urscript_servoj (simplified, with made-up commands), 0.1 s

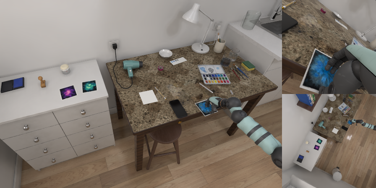R joints -20 1 99 23 -58 -6, 475 115 783, 6 0 -100, 100 3 6, 38, tips 15 20 124, 23 73 125, 5 74 125, -11 40 66, -27 37 60. Torso joints 296. Base. Camera -180 701 1711, 67 -12 -73, -16 -99 2
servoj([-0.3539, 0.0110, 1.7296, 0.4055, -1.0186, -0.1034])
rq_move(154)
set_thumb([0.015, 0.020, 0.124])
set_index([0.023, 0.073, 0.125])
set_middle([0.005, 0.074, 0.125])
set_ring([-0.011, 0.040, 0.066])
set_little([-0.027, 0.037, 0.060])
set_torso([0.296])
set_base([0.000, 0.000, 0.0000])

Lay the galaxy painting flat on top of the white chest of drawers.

servoj([-0.3438, -0.1147, 1.8020, 0.3063, -0.8221, -0.0495])
rq_move(190)
set_thumb([0.015, 0.027, 0.124])
set_index([0.023, 0.068, 0.125])
set_middle([0.005, 0.067, 0.125])
set_little([-0.027, 0.037, 0.059])
